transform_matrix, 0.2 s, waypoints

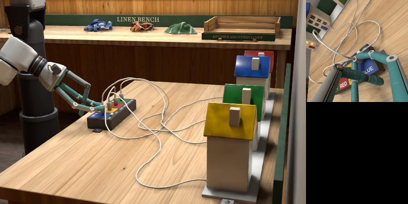R 347 -241 62, 77 21 -60, -57 -20 -80, 36, tips 0 53 154, 11 -2 195, -9 -2 195. Base. Camera 772 -1352 446, -22 93 -30, 97 22 -3
matrix: 0.284 -0.565 0.774 0.347 -0.958 -0.196 0.208 -0.241 0.034 -0.801 -0.598 0.062; gripper: 0.036; thumb: 0.000 0.053 0.154; index: 0.011 -0.002 0.195; middle: -0.009 -0.002 0.195
base: 0.000 0.000 0.000

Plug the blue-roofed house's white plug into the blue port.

matrix: 0.284 -0.569 0.772 0.345 -0.958 -0.196 0.208 -0.242 0.033 -0.799 -0.600 0.051; gripper: 0.022; thumb: 0.000 0.053 0.155; index: -0.006 -0.002 0.190; middle: 0.007 -0.001 0.189
